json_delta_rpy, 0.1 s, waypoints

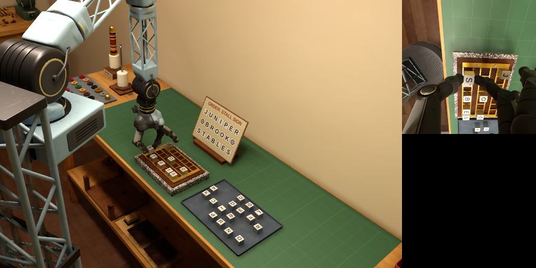R 587 9 94, 3 -2 -100, 91 -42 4, 21, tips 0 -23 176, 30 111 167, 0 21 178, -30 111 168. Camera -579 -743 1094, 76 34 -56, 44 -90 5

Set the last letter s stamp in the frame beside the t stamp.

{"arm": {"position": {"x": -0.4, "y": 1.0, "z": -23.6}, "rotation": {"roll": -0.9, "pitch": 0.1, "yaw": -0.5}, "grip": 0.05, "thumb": {"thumb_x": 0.0, "thumb_y": 1.9, "thumb_z": -1.0}, "index": {"index_x": 0.0, "index_y": -0.3, "index_z": 0.2}, "middle": {"middle_x": 0.0, "middle_y": -3.5, "middle_z": -1.2}, "ring": {"ring_x": 0.0, "ring_y": -0.3, "ring_z": 0.2}}}
